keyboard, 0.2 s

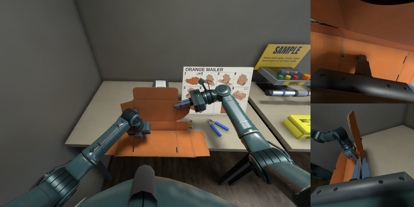R 108 420 437, -93 37 0, 2 5 100, 3. L -60 593 374, 20 96 17, 98 -20 -4, 0. Base. Head -4 43. Camera 610, 0 68 73, 100 0 0

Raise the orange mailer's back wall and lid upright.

R> d18 r1 s2 L> d18 s1
